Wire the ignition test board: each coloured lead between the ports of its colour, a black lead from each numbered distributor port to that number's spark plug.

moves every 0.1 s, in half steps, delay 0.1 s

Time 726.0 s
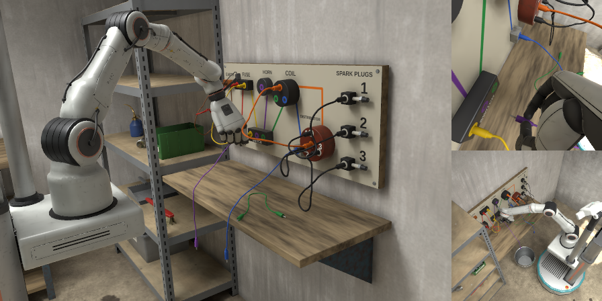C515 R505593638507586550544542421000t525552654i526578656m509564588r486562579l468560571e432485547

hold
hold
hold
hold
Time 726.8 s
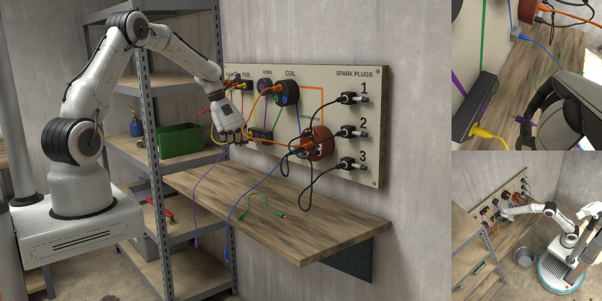C515 R505593638507586550544542421000t525552654i526578656m509564588r486562579l468560571e432485547

hold
hold
hold
hold
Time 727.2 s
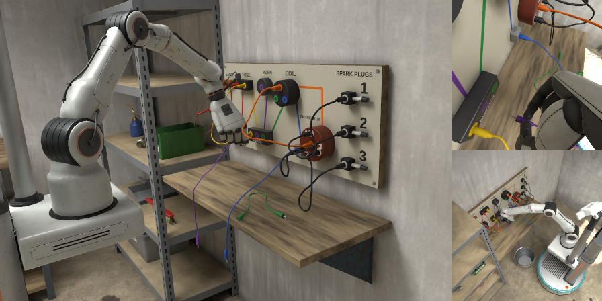C515 R505593638507586550544542421000t525552654i526578656m509564588r485562579l468560571e432485547

hold
hold
hold
hold
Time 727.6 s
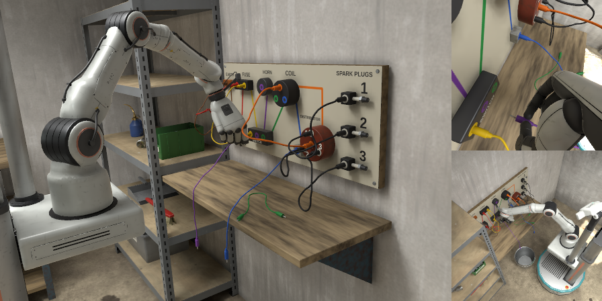C515 R505593638507586550544542421000t525552654i526578656m509564588r486562579l468560571e432485547

hold
hold
hold
hold
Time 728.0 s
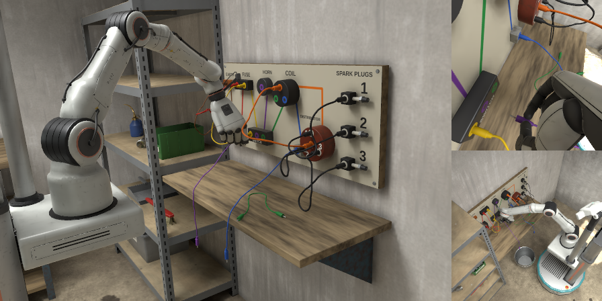C515 R505593638507586550544542421000t525552654i526578656m509564588r485562579l468560571e432485547

hold
hold
hold
hold
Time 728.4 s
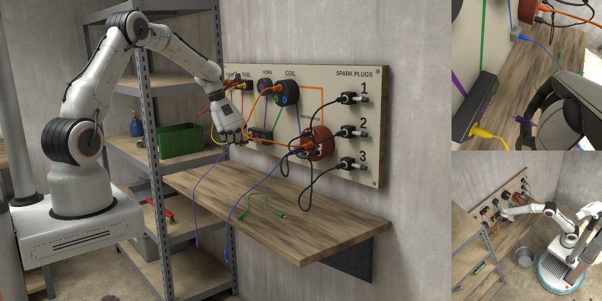C515 R505593638507586550544542421000t525552654i526578656m509564588r486562579l468560571e432485547

hold
hold
hold
hold
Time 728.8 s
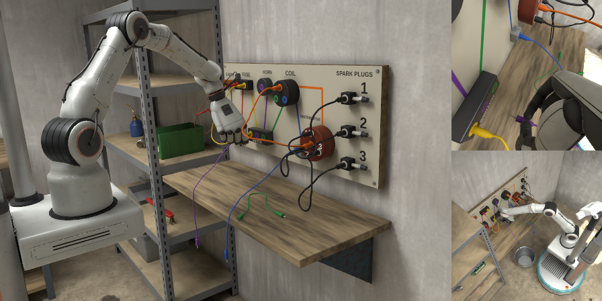C515 R505593638507586550544542421000t525552654i526578656m509564588r485562579l468560571e432485547

hold
hold
hold
R515498506
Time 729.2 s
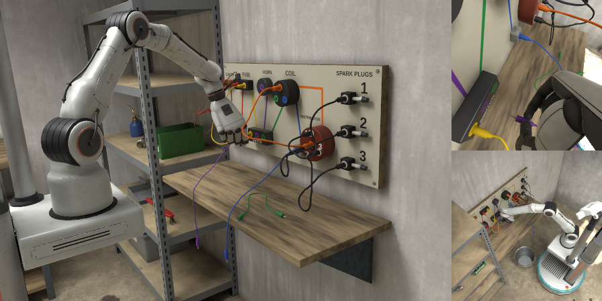C515 R505593638507586550544542421000t525552654i526578656m509564588r486562579l468560571e432485547

R532498516500498500500
R540498521
R538498519500498502500t502513494i503487493l501500501
R528496514t502516492i503485491
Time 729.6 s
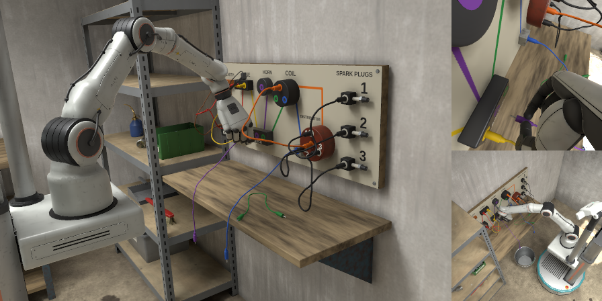C515 R512593642506587550545542421000t525552654i526578656m509564588r485562579l468560571e435489550

R517498506t503518491i503482489
R506498501t503521489i503480487
Rt503517491i503484490l500500499
Rt502512494i502488493m500501498r500501498
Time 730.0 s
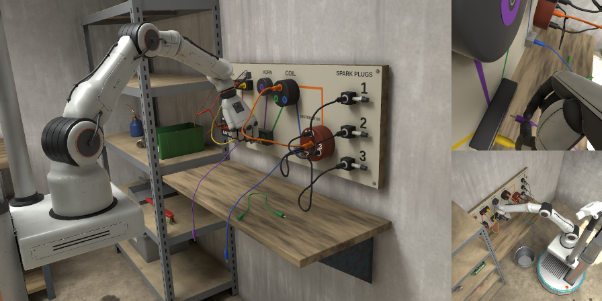C515 R515593644505587550545542421000t525552654i527577656m509564588r485562579l469560572e438492552

Rt502510495i502490494m500501499r500500499
Rl501500500
Rm500500501r500500501
R500498498
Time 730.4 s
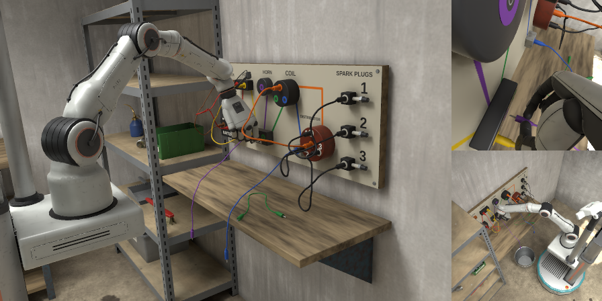C515 R515593644506587550545542421000t525552654i527578656m509565587r486562578l468560571e438492552

hold
hold
hold
hold
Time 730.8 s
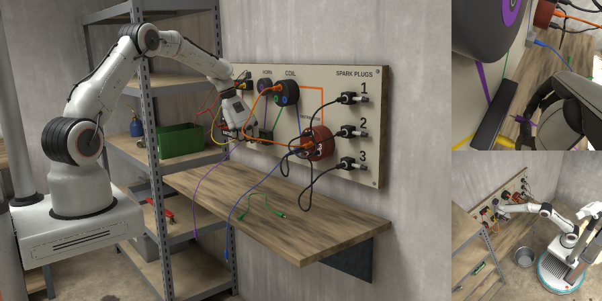C515 R515593644506587550545542421000t525552654i527578656m509565588r486562579l468560571e438493552

R500500498
R504500503500498500500
R506500503
R506498501
